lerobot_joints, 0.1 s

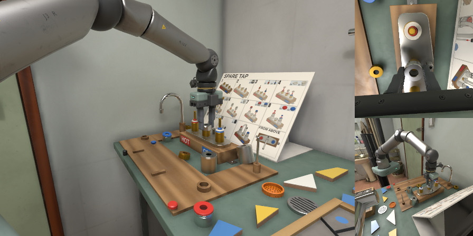R joints -13 58 -33 64 31 67 95, 705 -31 91, 0 2 -100, 91 -42 -1, 35. Torso joints 462. Base. Camera 76 -345 285, 80 56 -23, 56 -82 -4
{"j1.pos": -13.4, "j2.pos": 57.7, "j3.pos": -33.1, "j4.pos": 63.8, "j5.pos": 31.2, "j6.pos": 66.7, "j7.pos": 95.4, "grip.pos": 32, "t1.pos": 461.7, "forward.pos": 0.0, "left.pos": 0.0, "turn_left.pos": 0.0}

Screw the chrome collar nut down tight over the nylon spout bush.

{"j1.pos": -15.5, "j2.pos": 58.9, "j3.pos": -37.8, "j4.pos": 64.2, "j5.pos": 35.6, "j6.pos": 67.3, "j7.pos": 119.1, "grip.pos": 24, "t1.pos": 461.6, "forward.pos": -0.1, "left.pos": -0.2, "turn_left.pos": 0.0}
